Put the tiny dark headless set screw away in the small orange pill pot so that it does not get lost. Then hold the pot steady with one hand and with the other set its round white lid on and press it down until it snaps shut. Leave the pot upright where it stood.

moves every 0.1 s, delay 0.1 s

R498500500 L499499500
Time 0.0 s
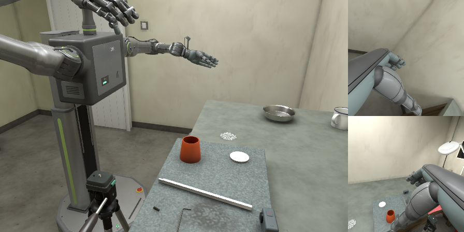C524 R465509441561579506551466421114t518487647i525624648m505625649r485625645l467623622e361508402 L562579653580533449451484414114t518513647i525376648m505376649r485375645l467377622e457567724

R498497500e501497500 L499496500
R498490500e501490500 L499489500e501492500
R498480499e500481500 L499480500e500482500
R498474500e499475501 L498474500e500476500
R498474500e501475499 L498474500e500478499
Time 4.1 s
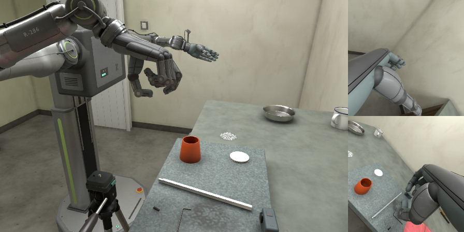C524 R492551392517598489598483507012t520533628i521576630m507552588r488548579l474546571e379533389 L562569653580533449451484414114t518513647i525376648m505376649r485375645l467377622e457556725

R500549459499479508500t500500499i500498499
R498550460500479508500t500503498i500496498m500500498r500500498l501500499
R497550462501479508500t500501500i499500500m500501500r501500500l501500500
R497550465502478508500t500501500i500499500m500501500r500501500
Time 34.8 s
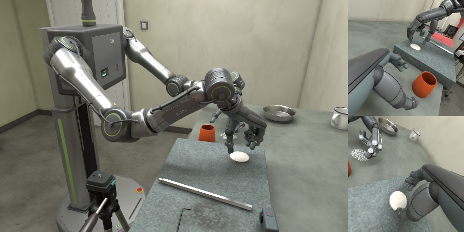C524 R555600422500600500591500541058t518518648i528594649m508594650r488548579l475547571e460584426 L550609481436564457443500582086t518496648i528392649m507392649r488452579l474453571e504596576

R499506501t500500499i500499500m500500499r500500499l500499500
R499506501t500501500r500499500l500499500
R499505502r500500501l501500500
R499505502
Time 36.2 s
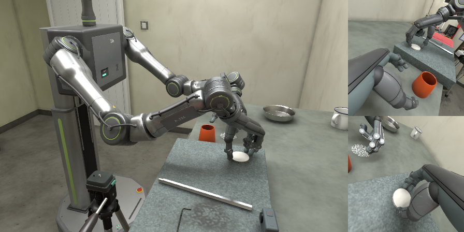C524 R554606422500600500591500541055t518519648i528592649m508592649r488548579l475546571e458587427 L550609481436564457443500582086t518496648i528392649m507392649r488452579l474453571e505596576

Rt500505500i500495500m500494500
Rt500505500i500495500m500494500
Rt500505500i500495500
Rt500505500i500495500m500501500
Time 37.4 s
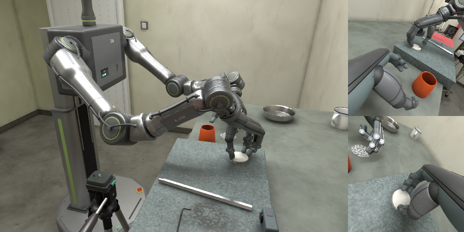C524 R554606422500600500591500541039t517526648i529581649m508586649r488548576l475547568e458587427 L550609481436564457443500582086t518496648i528392649m507392649r488452579l474453571e505596576

Rr500500497l501501497
Rr500500497l500500497
Rr500501497l500500497
hold
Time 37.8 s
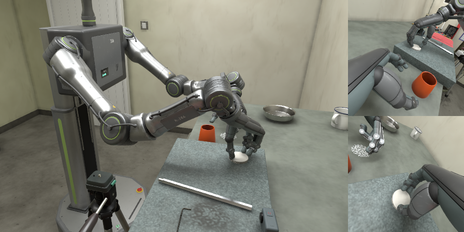C524 R554606422500600500591500541039t517526648i529581649m508586649r489548572l475548565e458587427 L550609481436564457443500582086t518496648i528392649m507392649r488452579l474453571e505596576

Rr500501497l500501497
L496500499499501501500
R499499502r499501498 L491504495498502502500
R499498502r499501498l500501499 L484508490497504504500
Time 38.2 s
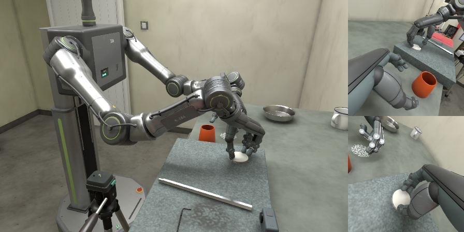C524 R554606422500600500591500541039t517526648i529581649m508586649r489549569l475548562e458587427 L550609481436564457443500582086t518496648i528392649m507392649r488452579l474453571e505596576

R499496501 L479511486496505505500
R499492502r500502499 L476511484496506505500
R499485503 L475511484497506504500
R495481511500499500500 L477510486498506504500
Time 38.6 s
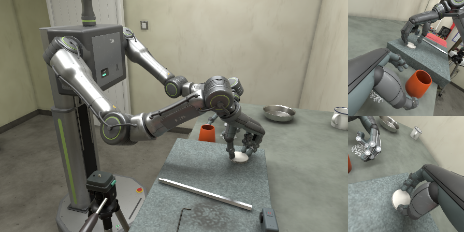C524 R554606422500600500591500541039t517526648i529581649m508586649r488549567l474549561e458587427 L545612477431559458447500585086t518496648i528392649m507392649r488452579l474453571e502597573

R490479522500498500500 L480508489498505503500
R484482536500496500500 L485505493
R480486547500495500500 L491502497
R478491552500494500500
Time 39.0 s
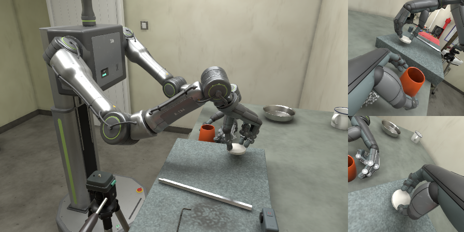C524 R552599428500600500590500543039t517526648i529581649m508586649r488551567l474549561e458587427 L537616472426555461454500589086t518496648i528392649m507392649r488452579l474453571e500596570

R478494552500495501500
R481495544500495501500
R485496535
R490497522
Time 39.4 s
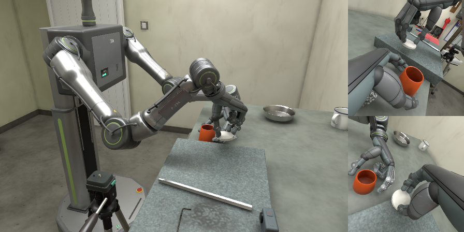C524 R545597445500600499587500548039t517526648i529581649m508586649r488551567l474549561e458594432 L536616471426554461454500589086t518496648i528392649m507392649r488452579l474453571e500597569

R495498512501499500500
R498499505
hold
hold
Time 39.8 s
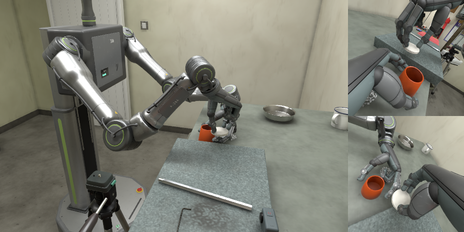C524 R543596450500600499587500550039t517526648i529581649m508586649r488551567l474549561e458596434 L536616471426555461454500589086t518496648i528392649m507392649r488452579l474453571e500597569

hold
R497498507500499500500 Lt500495500i500503500m500504500
R494498513 Lt500494500i500504500m500505500
R492499519500498500500 Lt500494500i500505500m500505500
R491499522500498501500 Lt500494500i500505500m500505500
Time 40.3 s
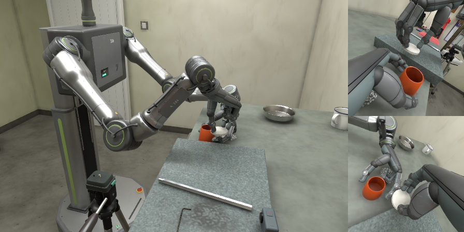C524 R542596452500600500586500551039t517526648i529581649m508586649r488551567l474549561e458596434 L536616471426555461454500589080t518493648i528395649m507395649r488452579l474453571e500597569

R491499524500497501500 Lt500495500i500505500m500505500
R491499526 Lt500495500i500505500m500505500
R490499526500497500500 Lt499495500i500505500m500505500
R490499527500497500500 Lt499495500i500505500m500505500
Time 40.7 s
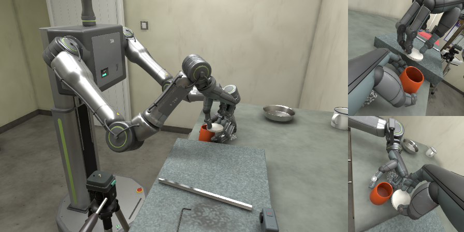C524 R539596459500600500585500553039t517526648i529581649m508586649r488551567l474549561e459599438 L536616471426555461454500589068t518487648i528401649m507401649r488452579l474453571e500597569

R490498525 Li500505500m500505500
R491498523500498500500 Lt500501500i500505500m500501500
R492498520500498500500 Li500505500
R494499516 Lt500499500i500501500m500501500
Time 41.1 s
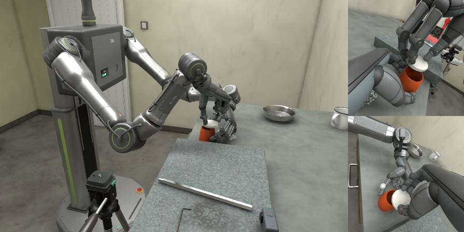C524 R537596466500600500583500555039t517526648i529581649m508586649r488551567l474549561e460603443 L536616471426555461454500589061t518484648i528406649m507405649r488452579l474453571e500597569

R496499511 Lt500493500i500501500m500503500r500500499l501500499
Lt501488499i500502499m500505499r500500496l501500497
Lt501488499i500504499m500505499
Lr500500496l501499497
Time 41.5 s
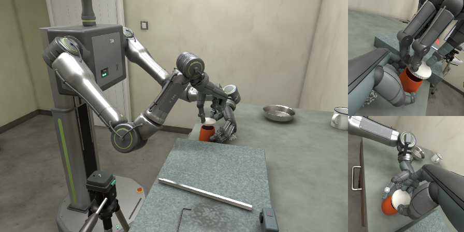C524 R535596471500600500583500556039t517526648i529581649m508586649r488551567l474549561e461604446 L536616471426555461454500589060t518484648i528407649m507405649r488452578l475453570e500597569

Lt500489499i500506500m500507499r500500496l501499497
R499499501
R499504501 Lr500500497l500500497
R499510500 Lm500506499r500499497l500500497
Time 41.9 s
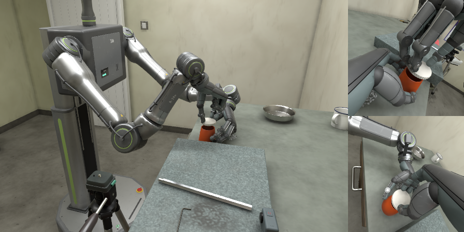C524 R535596471500600500583500556039t517526648i529581649m508586649r488551567l474549561e461604446 L536616471426555461454500589059t518483648i529408649m507406649r488452573l475452566e500597569

R499513500
R499513500 Li499505499r500499497l500499497
R500510501
R500509502 Lr499499498
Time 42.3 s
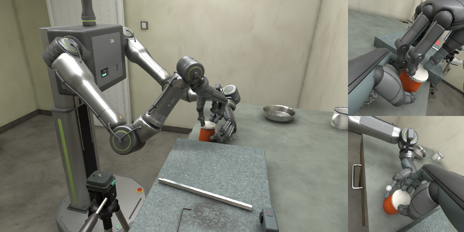C524 R535600471500600500583500556039t517526648i529581649m508586649r488551567l474549561e459607446 L536616471426555461454500589058t518483648i529408649m508406649r489452570l475452563e500597569

R499508502 Ll500499499
R499509501
R499510501 Lr500498499l500499499
R499513501
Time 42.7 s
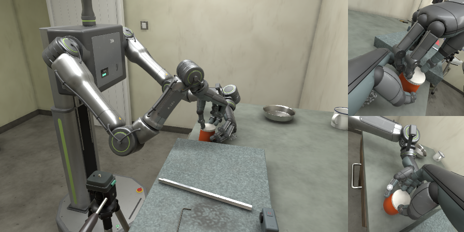C524 R535603471500600500583500556039t516526648i529581649m508586649r488551567l474549561e458608447 L536616471426555461454500589058t518483648i528408649m508406649r488451568l474451561e500597569

R499516500
R499519500
R499523499
R499525499
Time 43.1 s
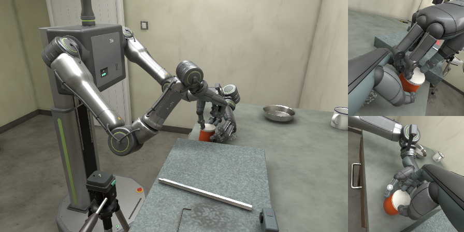C524 R535603471501600500583499556039t516525648i528580649m508585649r488551567l474549561e458609448 L536616471426555461453500588058t517483648i528407649m507406649r488449567l474450560e500596569

R499526499
hold
hold
hold
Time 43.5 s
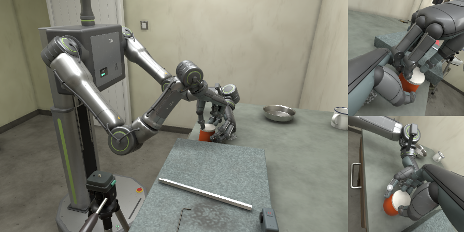C524 R535603472501600499583499557039t515524648i528579648m508584649r488551567l474549561e458609448 L536616472426555461453500588058t517482648i528407649m507405649r488449567l474450560e500596569

R498519498
R498513498
R498507498
R498501498
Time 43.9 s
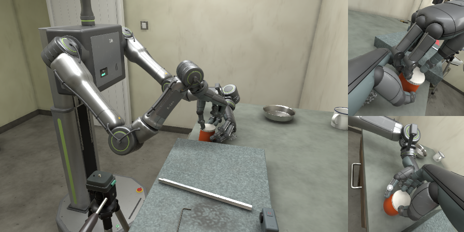C524 R535603472501600499582500557039t515524648i528579648m508584649r488551567l474549561e458609448 L536616472426555461453500588058t517482648i528407649m507405649r488449567l474450560e500596569

R498498499 L499499501
R498496500
hold
hold
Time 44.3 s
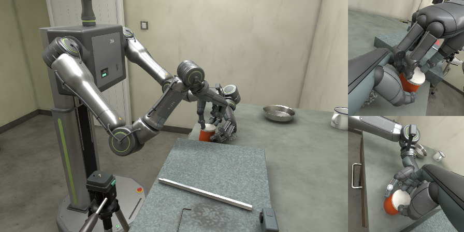C524 R535603471500600500583500557039t516526648i529581649m508586649r488551567l474549561e458608447 L536616471426555461454500589058t518483648i528407649m508406649r488449567l474450560e500597569

hold
hold
R499498501
Lt500492499i500504500m500505499
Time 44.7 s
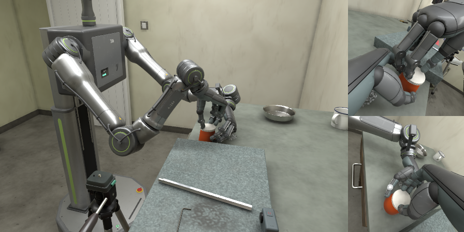C524 R535603471500600500583500556039t516527648i529581649m508586649r488551567l474549561e458608447 L536616471426555461454500589058t518483648i528407649m508406649r488449567l474450560e500597569

Rt502505499i499501500m500499499r500499502l501499502 Lt500497500i500501500m500502500
R499499501t502492500i500513500m500510500r500496504l501498507 Lt500501500i500499500m500499500
Rt501482500i500520500m500517500r500498507l501498506
Rt501480500i500519500m500516500l500499504 Li500499500m500499500
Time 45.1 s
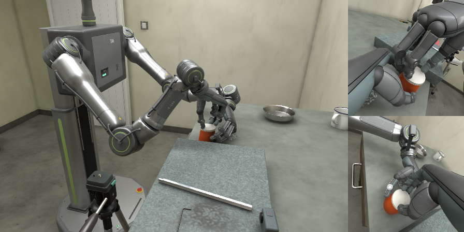C524 R535603471500600500583500556041t517527648i528584649m508587649r488549569l475548563e458608447 L536616471426555461454500589060t518484648i529407649m508405649r488449567l474450560e500597569

Rt500487500r500500504l500500502 Lt500501500i500499500m500499500
Rl500500502 Lt500503500i500497500m500497500
Rr500500502 Lt500507500i500493500m500493500r500501502l501502502
R499500501500499500500r500500503l500500502 L500498502t500509500i500490500m500491500r500504504l500501504
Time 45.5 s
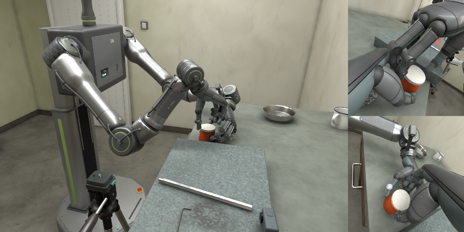C524 R535603471500600500583500556077t518508648i528603649m508603649r488548575l474547568e458608447 L536616471426555461454500589063t518485648i529405649m508403649r488449567l474450560e500597569

R499499502499497498500l500500502 L505495505500499499500t500510500i500489500m500490500r500502507l501502507
R498499502496495496500r500500503 L512492510501497498500t500509500i500490500m500491500r500501505
R497497503493492492500 L519488515502495497500r500500503l500500504
R496497504491489490500r500500501l501499501 L523485519503494496500t500503500r500500502l500500502
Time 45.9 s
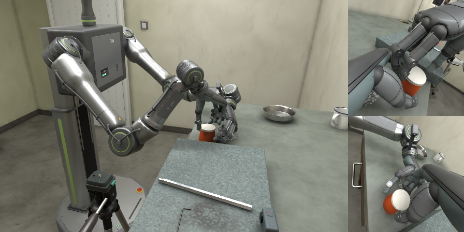C524 R535603471502600499581499559077t518508648i528603649m508603649r488548578l474547570e458608447 L538615472427555460453500588086t518496648i529392649m508392649r488452573l474453567e500596570

R495497504490487488500 L527480524504493494500r500500502l500500502
R495498504489486487500 L528474527504492493500r500500502
R495499504489486486500 L529468532506491491500r500500503l500500502
R495501504488485486500 L529465534506491491500l501501501
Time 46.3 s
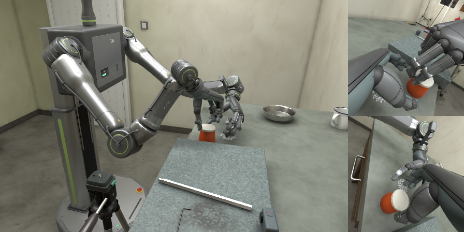C524 R534602471516598489572497570077t518508648i528603649m508603649r488548579l475546571e456611448 L548610479434561457446500584092t518499648i529390649m508389649r488452576l474453569e504596575

R495503503488485486500 L528465534507491491500r500500502
R495507503489485487500 L525468531506492492500l501501501
R495515502489486487500 L519475524505494493500
R496522502490487488500 L513482518504496495500
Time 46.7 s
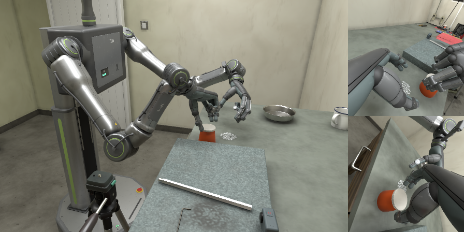C524 R534603472534592480558496582077t518508648i528603649m508603649r488548579l475546571e451616450 L558599490446571455437500577092t518499648i529390649m508389649r488452578l475453571e509594581

R497526501491489490500 L507489510
R497524501493491491500
R498516501495494494500
L499499502
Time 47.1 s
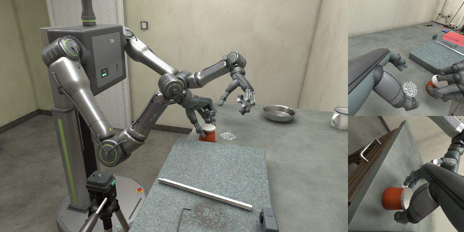C524 R534611472549584476545499589077t518508648i528603649m508603649r488548579l475546571e443624453 L562594494450575456434500575092t518499648i529390649m508389649r488452578l475454571e511592583

hold
hold
hold
Rt500501500i500499500m500498500
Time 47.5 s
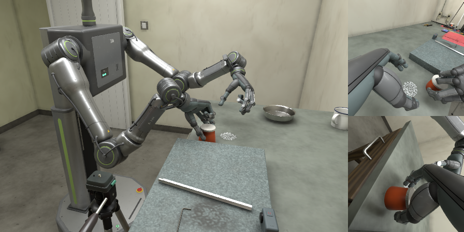C524 R534613472552582475543500590077t518508648i528603649m508603649r488548579l475546571e441626454 L562594494450575456434500575092t518499648i529390649m508389649r488452578l475454571e511592583

Rt500504500i500496500m500495500
hold
R499499501t500504500i500496500m500495500
Rt500504500i500496500m500495500
Ri500496500m500495500
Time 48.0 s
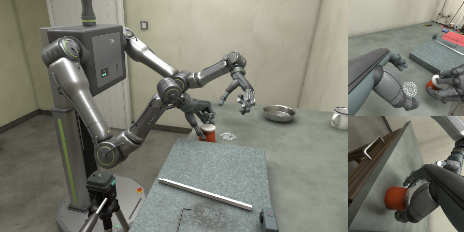C524 R534613472552582475543500590070t518511648i528599649m508598649r488548579l475546571e441626454 L562594494450575456434500575092t518499648i529390649m508389649r488452578l475454571e511592583

Rt500504500i500495500m500495500
Rt500504500i500495500m500495500
Rt500504500i500495500m500495500
Rt500504500i500495500m500495500
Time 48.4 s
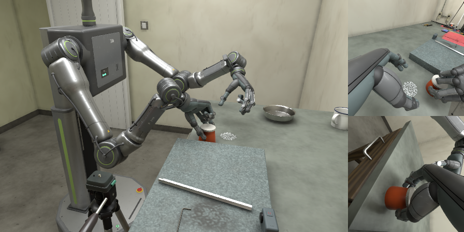C524 R534613472552582475543500590059t518515648i528593649m508592649r488548579l475546571e441626454 L562594494450575456434500575092t518499648i529390649m508389649r488452578l475454571e511592583

Rt500499500i500498500m500499500
Rt500504499m500499499r500500499l500500499
Rt501509499i500497499m500497499r500500497l500501497
Rt501513499i500496499m500496499r500500496l501500497
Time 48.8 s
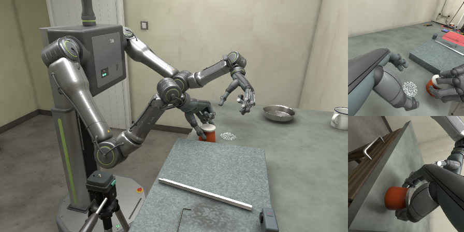C524 R534613472552582475543500590057t518515648i528591650m508590649r488548579l475546571e441626454 L562594494450575456434500575092t518499648i529390649m508389649r488452578l475454571e511592583

Ri499495499l501501497
R499498501t500512499i499493499m499494499r500500496l501501497
R499497501l501501497
R499496501r500500497l500500497
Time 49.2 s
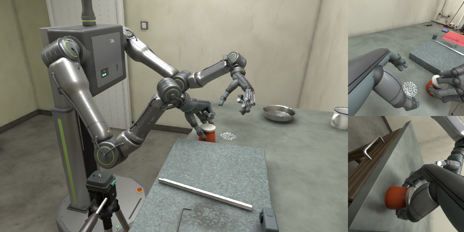C524 R534613472552582475543500590055t518518648i528591649m508590649r489548575l475547567e441626454 L562594494450575456434500575092t518499648i529390649m508389649r488452578l475454571e511592583

R499494501m500494499r500501497l500500497
R499487501
R500478501r499501497l500501497
R500466501
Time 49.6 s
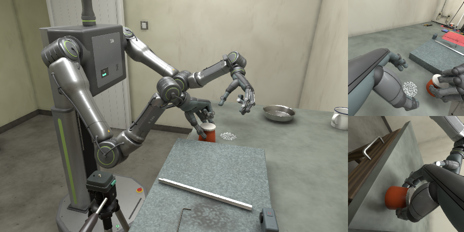C524 R533611471552582475543500590055t518518648i528591649m507589649r489548571l475548563e441625453 L562594494450575456434500575092t518499648i529390649m508389649r488452578l475454571e511592583

R499457500r499501497
R494454490l500501499
R489458478
R483471460r500502499l500501499
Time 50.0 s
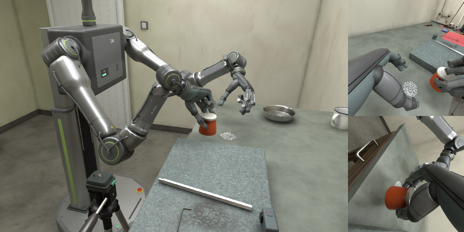C524 R533599471552582475543500590055t518518648i528591649m507589649r488549568l474549561e448617447 L562594494450575456434500575092t518499648i529390649m508389649r488452578l475454571e511592583

R478485448
R474495439
R472499437
R472499437
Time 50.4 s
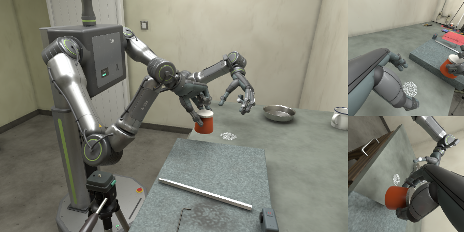C524 R528592458552582475543500590055t518518648i528591649m507589649r488551567l474550560e438606425 L562594494450575456434500575092t518499648i529390649m508389649r488452578l475454571e511592583

R473499439
R475503442
R478508449
R485516466
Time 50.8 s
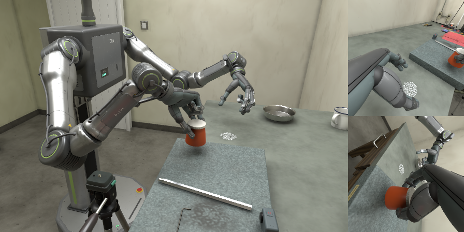C524 R518592433552582476543500590055t518518648i528591649m507589649r488551567l474550560e416594406 L562594494450575456434500575092t518499648i529390649m508389649r488452578l475454571e511592583

R492521483
R497521496
R499516501
R499509502
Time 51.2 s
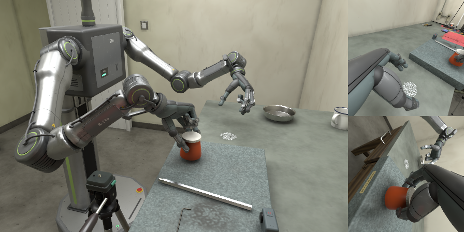C524 R514598424552582476543500590055t518518648i528591649m507589649r488551567l474550560e406593403 L562594494450575456434500575092t518499648i529390649m508389649r488452578l475454571e511592583

hold
hold
hold
hold
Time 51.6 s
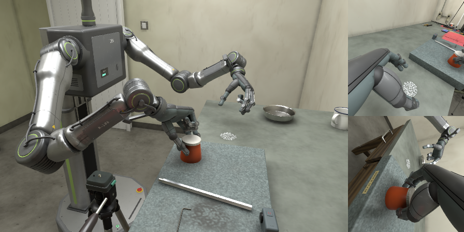C524 R514600424552582475543500590054t517517648i528591649m507589649r488551567l474550560e405594404 L562594494450575456434500575092t518499648i529390649m508389649r488452578l475454571e511592583

R500500501t501506500i500497500m500497500
R500499501t501500500i500500501m500499500
Rt500499500i500501500m500501500
hold
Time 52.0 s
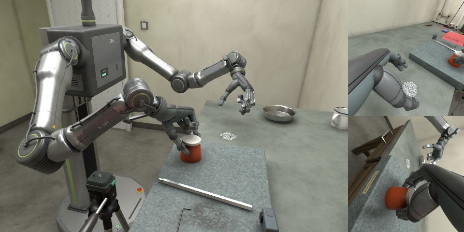C524 R514600424552582475543500590056t517517648i528591649m507590649r488551567l474550560e406594404 L562594494450575456434500575092t518499648i529390649m508389649r488452578l475454571e511592583

Rt500499500i500501499m500501500
R499497501i500502500m500502500
R497490503t500495500i500506500m500506500r500500501l500500501
R494481504t500493500i500508500m500510500r500498505l500499502
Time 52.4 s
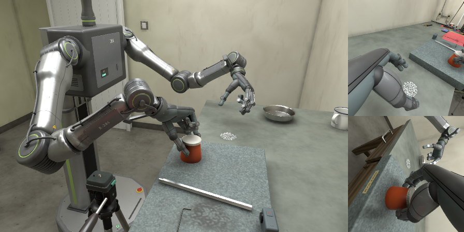C524 R514601424552582475543500590059t517515648i528593649m507591649r488551567l474550560e406594404 L562594494450575456434500575092t518499648i529390649m508389649r488452578l475454571e511592583

R492472505t501491500i500510500m500512500r500499504l501498506
R491467505t501490500i500511500m500512500r500498508l501498504
R491462505t501492500i500510500m500510500l501498506
R490457505i500506500r500499505l501499505
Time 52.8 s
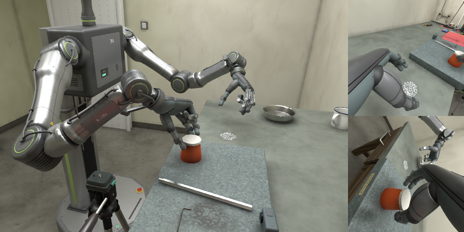C524 R512593425552582475543500590080t518506648i528604649m507604649r488549572l474548565e405588401 L562594494450575456434500575092t518499648i529390649m508389649r488452578l475454571e511592583

R490450505t500498500l501499505
R490445506r500500502l500500502
R490444506l500500501
R491449506
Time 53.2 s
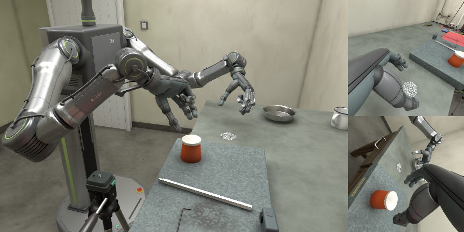C524 R509577426552582475543500590091t518501648i528610649m507610649r488548577l475546570e406576395 L562594494450575456434500575092t518499648i529390649m508389649r488452578l475454571e511592583

R493459504
R495470503
R497482502
hold
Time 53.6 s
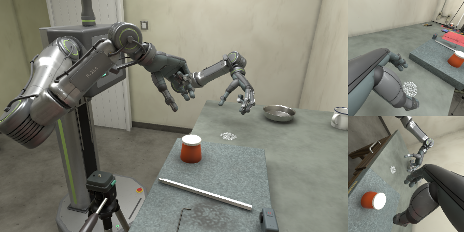C524 R507563428552582475543500590091t518501648i528610649m507610649r488548578l474546571e408565393 L562594494450575456434500575092t518499648i529390649m508389649r488452578l475454571e511592583

hold
hold
hold
hold
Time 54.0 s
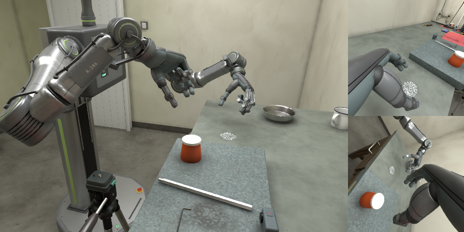C524 R507561428552582475543500590091t518501648i528610649m507610649r488548578l474546571e408563392 L562594494450575456434500575092t518499648i529390649m508389649r488452578l475454571e511592583

hold
hold
hold
hold
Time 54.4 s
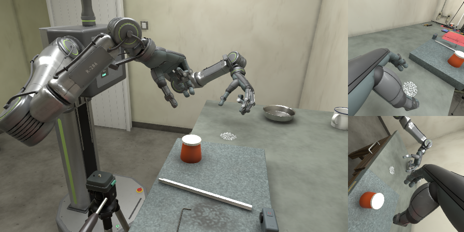C524 R507561428552582475543500590091t518501648i528610649m507610649r488548578l474546571e408563392 L562594494450575456434500575092t518499648i529390649m508389649r488452578l475454571e511592583

hold
hold
hold
hold
